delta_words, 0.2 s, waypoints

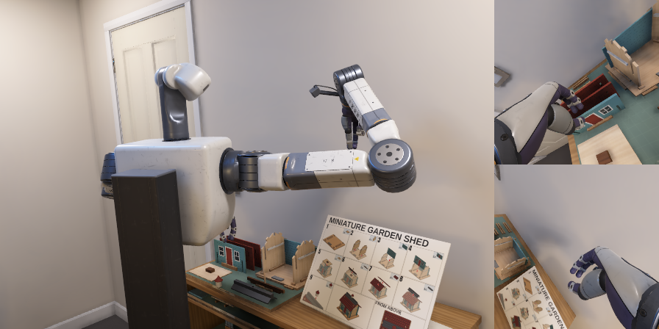R 310 159 1286, 0 100 0, 39 0 92, 14, tips 15 32 124, 23 61 126, 6 61 125, -10 40 66, -21 39 59. L -111 532 1586, 3 100 4, -73 5 -68, 14, tips 15 -32 125, 24 -61 126, 7 -61 125, -10 -40 66, -21 -39 59. Base. Camera 668, -1 15 99, 100 7 0

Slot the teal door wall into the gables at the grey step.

R right 0 open 1t500500500i500501500m500501500r500500500l500500499 L down 5 away 1 open 1t500500500i500500500m500499500r500500500l499500499 B500500500
